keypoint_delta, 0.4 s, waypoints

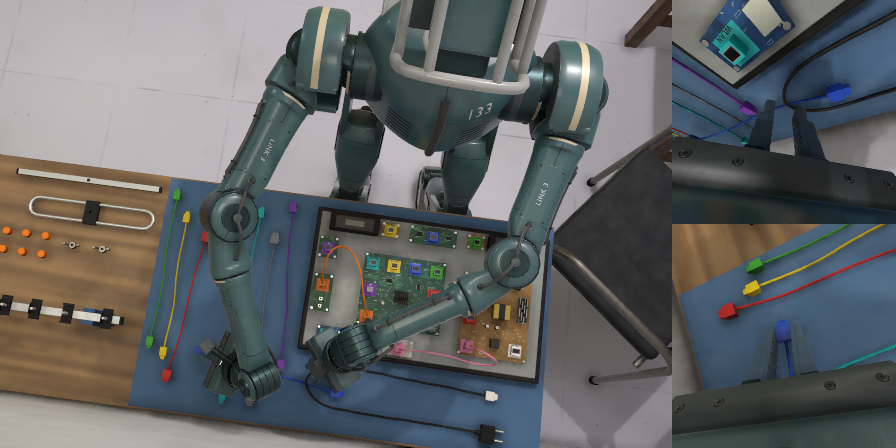R -252 1383 29, -61 75 26, 37 -2 93, 17. L -30 1376 -9, -36 91 -22, 51 0 -86, 22. Base. Camera 1420, 1 98 21, 100 -1 0

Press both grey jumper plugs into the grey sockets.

R500500500506500516494500484 L497524499500501501500501502
